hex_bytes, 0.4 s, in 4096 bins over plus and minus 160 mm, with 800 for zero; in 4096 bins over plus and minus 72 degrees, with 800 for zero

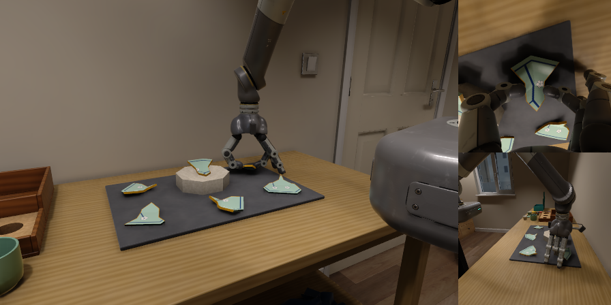R 60 273 848, 0 100 0, 99 0 15, 30, tips 0 -28 157, 30 101 173, 0 25 160, -30 103 173. Base. Camera 299, 0 25 97, 100 0 0

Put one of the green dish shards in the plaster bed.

80080166D800800800E778008008008007CF8138008008008007D180C800800800
